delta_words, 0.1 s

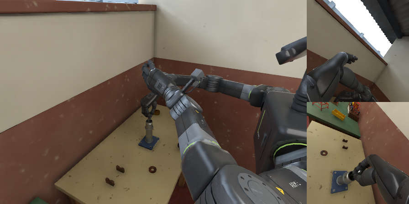R -14 531 792, 0 100 0, -83 0 -55, 0, tips 15 40 123, 24 48 125, 6 47 124, -10 43 56, -22 41 51. L 40 205 618, 17 2 99, 91 38 -16, 96, tips 15 12 123, 21 -106 124, 4 -106 125, -13 -107 122, -28 -104 102. Base. Camera 724, 1 49 87, 100 -2 0

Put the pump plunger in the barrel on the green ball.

R right 0 tipaway 0 open 50t500466502i502536503m501538503r500498506l501498505 L right 0 tipaway 0 B500500500
